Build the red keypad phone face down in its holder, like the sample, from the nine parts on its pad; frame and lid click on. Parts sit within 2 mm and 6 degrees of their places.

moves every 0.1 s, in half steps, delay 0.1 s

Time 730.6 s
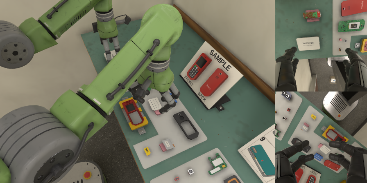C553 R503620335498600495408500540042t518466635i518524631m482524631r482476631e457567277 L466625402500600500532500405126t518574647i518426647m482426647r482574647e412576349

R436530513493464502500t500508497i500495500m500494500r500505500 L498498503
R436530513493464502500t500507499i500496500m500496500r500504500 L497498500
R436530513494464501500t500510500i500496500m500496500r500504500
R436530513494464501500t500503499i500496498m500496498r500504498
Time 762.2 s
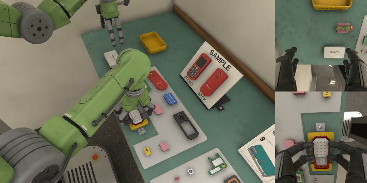C553 R492648339500600500409500459032t518476631i518524631m482524631r482476631e449579275 L465625433500600500541500409126t518574647i518426647m482426647r482574647e417576374

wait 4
Rt500503499i500496498m500495498r500505498
Rt500501500i500499500m500499500r500501500
Rt500499500i500501500m500501500r500499500
Rt500498500i500502500m500502500r500498500
Rt500497500i500503500m500503500r500497500
Rt500498500r500498500
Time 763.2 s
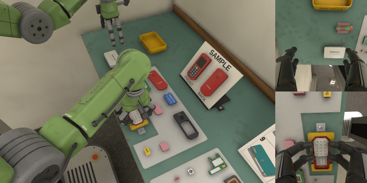C553 R492648339500600500409500459036t518474631i518525631m482525631r482475631e449579275 L465625433500600500541500409126t518574647i518426647m482426647r482574647e417576374

Rr500498500
hold
Rm500501500
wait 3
R499496499t500499500i500502500m500503501r500497501
R499492501
R500488508499498499500m500503500r500498500
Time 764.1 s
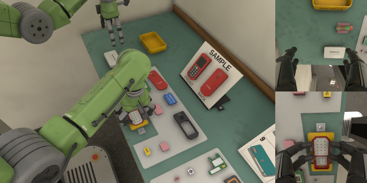C553 R492647339500600500409500459039t518472631i518527631m482527631r482472631e449579275 L465625433500600500541500409126t518574647i518426647m482426647r482574647e417576374

R504486522497498497500m500501500
R509488546493500496500m500500499r500501499
R515492570490502496500
R519496587488500495500
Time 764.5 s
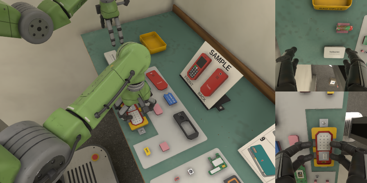C553 R494645348502600495409500458041t518472631i518528631m482529631r482471630e454578284 L465625433500600500541500409126t518574647i518426647m482426647r482574647e417576374

R520496594487500494500
R519498592487500494500
R517498586488500492500
R515498570491500495500
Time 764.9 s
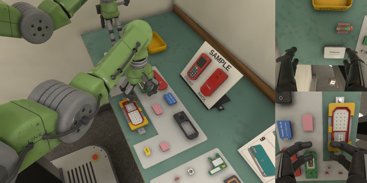C553 R498645365505599486409499459041t518472631i518528631m482529631r482472630e463572307 L466625433500600500541500409126t518574647i518426647m482426647r482574647e417576374

R511498553494500495500
R506498529
R502498513
hold
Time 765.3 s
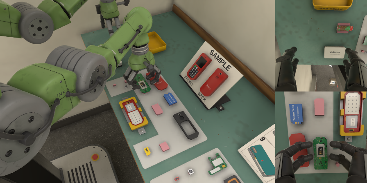C553 R500645375509598481409500459041t518472631i518528631m482529631r482472630e466568317 L465625433500600500541500409126t518574647i518426647m482426647r482574647e417576374

R500500497500500500500
hold
hold
R499498499
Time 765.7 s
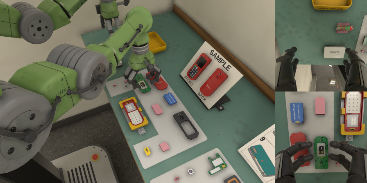C553 R500645375508598481409500459041t518472631i518528631m482529631r482472630e466568317 L465625433500600500541500409126t518574647i518426647m482426647r482574647e417576374

hold
hold
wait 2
R499504499
R499510499
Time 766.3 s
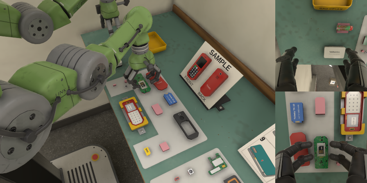C553 R500645375509598481409500459041t518472631i518528631m482529631r482472630e466568317 L465625433500600500541500409126t518574647i518426647m482426647r482574647e417576374

R500514497
R500516497
R500512497
R499506499
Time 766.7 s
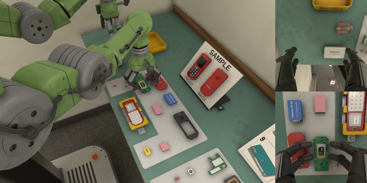C553 R500648375508598481409500459041t518472631i518528631m482529631r482472630e466569318 L465625433500600500541500409126t518574647i518426647m482426647r482574647e417576374

hold
hold
R500498497
hold
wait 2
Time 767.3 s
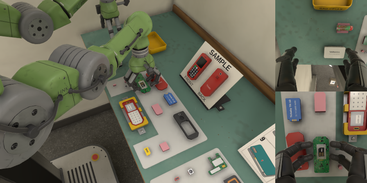C553 R500649375508598481409500459041t518472631i518528631m482529631r482472630e466569318 L465625433500600500541500409126t518574647i518426647m482426647r482574647e417576374

Rt500505500i500495500m500495500r500505500
hold
Ri500495500m500495500r500505500
Rt500502500i500495500m500499500r500500501
Rt500502500i500496500r500500499
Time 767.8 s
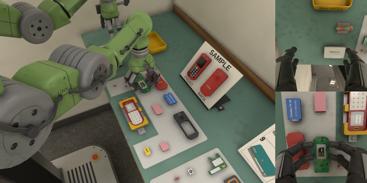C553 R500649375509598481409500459029t518477631i518522631m482526631r482474631e466569318 L465625433500600500541500409126t518574647i518426647m482426647r482574647e417576374

Rt500502500r500500499
Rt500503500
Rt500499499i500498499m500496499r500504499
Rt500501498i500494497m500492497r500508498
Rt500503497i500491495m500489495r500512496
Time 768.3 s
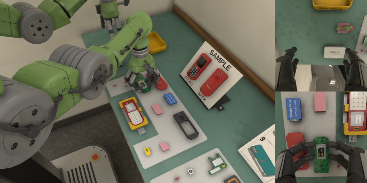C553 R500649375508598481409500459025t518478630i518520630m482526631r482474630e466569318 L465625433500600500541500409126t518574647i518426647m482426647r482574647e417576374

Rt500504498i500492496m500488495r500512495
Ri500495498
Ri500498500r500512495
hold
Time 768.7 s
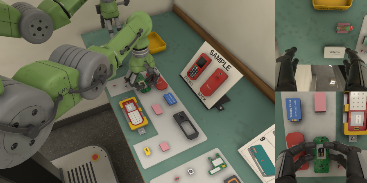C553 R500649375508598481409500459013t518482628i518511626m482526631r482474631e466569318 L465625433500600500541500409126t518574647i518426647m482426647r482574647e417576374

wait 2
R497496492
R495490482
R491484462
R487478437
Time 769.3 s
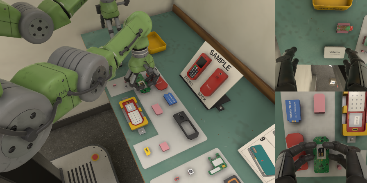C553 R500648373509598481409500459013t518482628i518511626m482526631r482474631e464571313 L465625433500600500541500409126t518574647i518426647m482426647r482574647e417576374

R480478417
R478486405500500500500
R478496402
R478504405
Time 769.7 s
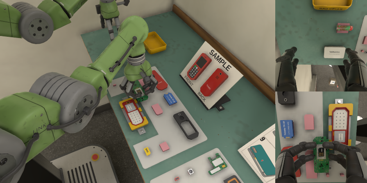C553 R495644354509598483409501458013t518482628i518511626m482526631r482474631e458575295 L465625433500600500541500409126t518574647i518426647m482426647r482574647e417576374

R482508419
R485508436
R489506455
R493502475
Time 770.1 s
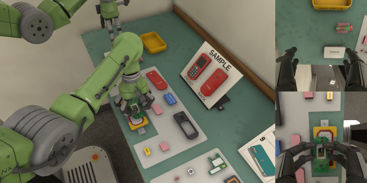C553 R493645341509598482409500458013t518482628i518511626m482526631r482474631e452577283 L465625433500600500541500409126t518574647i518426647m482426647r482574647e417576374

R498500487
hold
hold
R499500499
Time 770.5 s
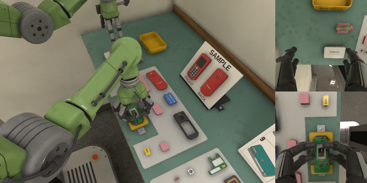C553 R492646339509598481409500458013t518482628i518511626m482526631r482474631e452577282 L465625433500600500541500409126t518574647i518426647m482426647r482574647e417576374

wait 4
R498502496
hold
R499502499
hold
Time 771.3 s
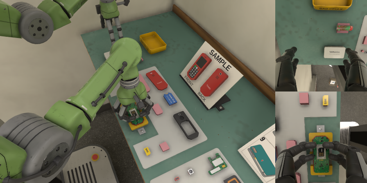C553 R492646338509598481409500458013t518482628i518511626m482526631r482474631e452577282 L465625433500600500541500409126t518574647i518426647m482426647r482574647e417576374

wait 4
Rt500499501i500502501m500489496r500511496
Rt500495502i500508503m500494498r500506498
Rt500491502i500515504m500501499r500500499
Rt500491502i500516503m500503500r500497500
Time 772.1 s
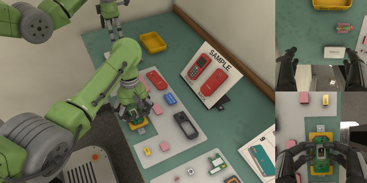C553 R492646339509598481409500458019t518479629i518515628m482526631r482474631e452577282 L465625433500600500541500409126t518574647i518426647m482426647r482574647e417576374

hold
hold
Rt500499500m500501500
hold
